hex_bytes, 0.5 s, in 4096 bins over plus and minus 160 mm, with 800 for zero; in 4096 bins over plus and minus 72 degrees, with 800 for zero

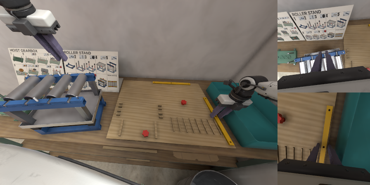R 478 506 300, 0 100 0, 100 0 -8, 37. L -347 184 404, -7 96 29, 100 7 4, 16. Base. Head 15 45. Camera 529, 0 71 70, 100 0 0

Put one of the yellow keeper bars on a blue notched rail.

7FF7FE77E800800800FF8800800800800800800E08800800800800800
